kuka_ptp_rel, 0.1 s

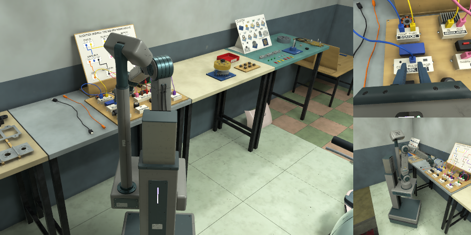R joints -38 -2 -7 128 22 17 -31, 448 260 929, 47 41 -78, 67 -75 1, 26. Torso joints 346. Base. Camera -1247 -33 1808, 86 -2 -50, 0 -100 4

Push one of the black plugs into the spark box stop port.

PTP_REL {A1 0.41, A2 0.10, A3 2.39, A4 -3.27, A5 -6.13, A6 6.92, A7 7.66}
GRIP(29.7)
